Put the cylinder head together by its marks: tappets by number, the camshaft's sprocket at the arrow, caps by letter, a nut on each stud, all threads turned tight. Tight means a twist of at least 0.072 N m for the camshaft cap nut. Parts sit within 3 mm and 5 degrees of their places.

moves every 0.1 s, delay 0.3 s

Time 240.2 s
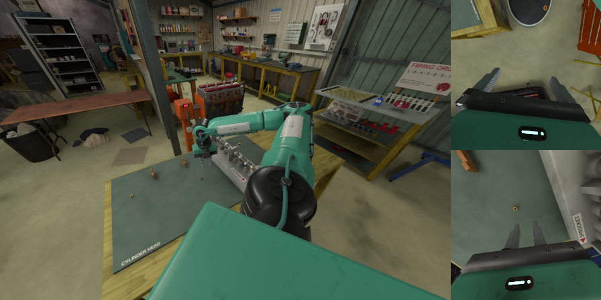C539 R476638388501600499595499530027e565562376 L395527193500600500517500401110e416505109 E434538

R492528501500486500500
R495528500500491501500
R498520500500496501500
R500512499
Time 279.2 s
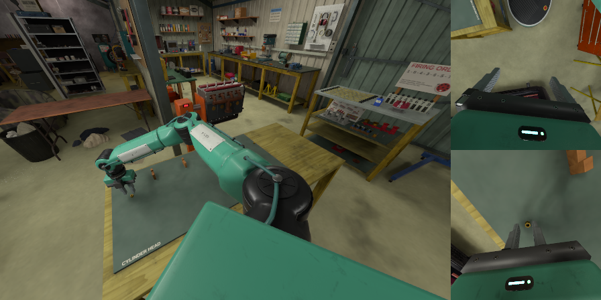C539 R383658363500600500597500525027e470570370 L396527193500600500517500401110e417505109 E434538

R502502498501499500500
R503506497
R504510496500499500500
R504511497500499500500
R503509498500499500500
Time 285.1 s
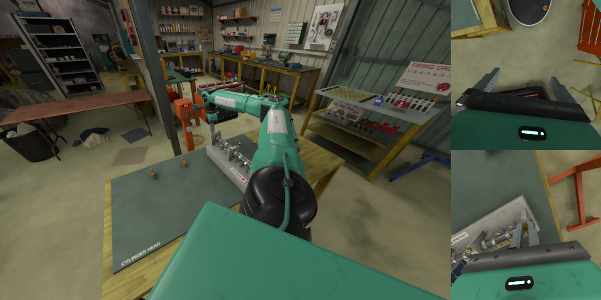C539 R481622448500600500471500596011e547559382 L395526193500600500517500401110e416505109 E434538

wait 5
R500499498
R500501498
R500503498499500499500
R500503498
R500503498500500500500
R501503499
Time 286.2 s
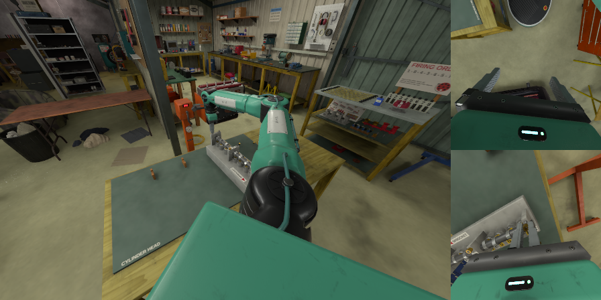C539 R481622447500600500471500596011e547559382 L395526193500600500517500401110e416505109 E434538

R501503499
R501502498
R501502498
hold
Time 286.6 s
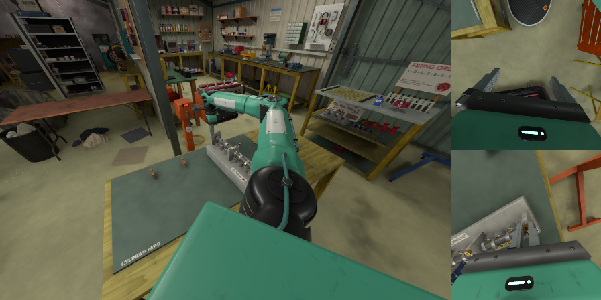C539 R480624447500600500471500596011e547560382 L395527193500600500517500401110e416505109 E434538

hold
R501500499500515500500
R501500499500532500500
R501500499500544500500e497498500
R501500498500548500500
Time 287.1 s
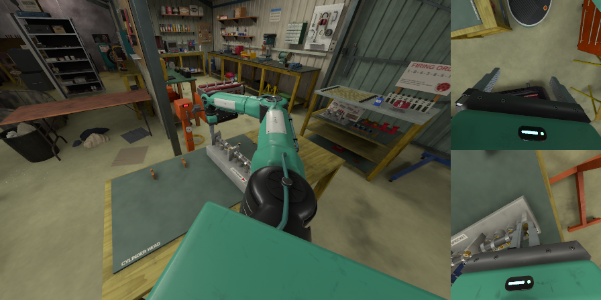C539 R480625447500600500471500596011e547560383 L395527193500600500517500401110e416505109 E434538

R501500498500551500500
R501500498500552500500
R501500498500552500500
R500500498500551500500
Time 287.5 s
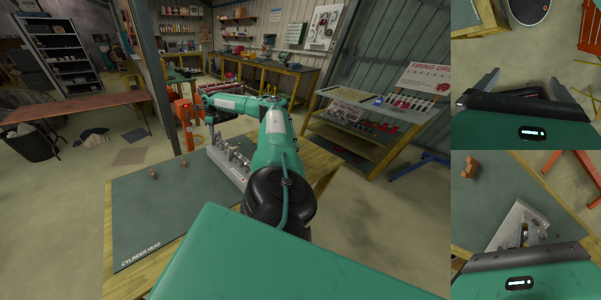C539 R480626448500600500516500599011e547560383 L395527193500600500517500401110e416505109 E434538

R500500498500552500500
R500500497500552500500e497497501 Le499501501
R500500497500552500500
R500500497500552500500
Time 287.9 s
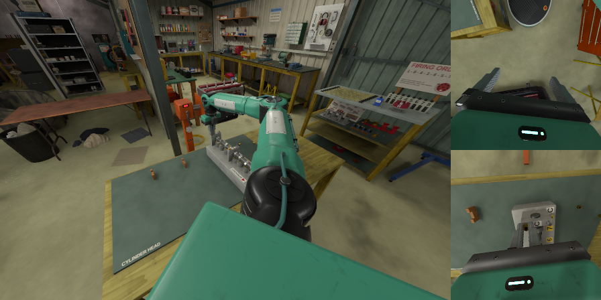C539 R480626448500600500584500554011e547560383 L395527193500600500517500401110e416505108 E434538

R500500497500552500500
R500500497500551500500
R499500497500551500500
R499500497500551500500
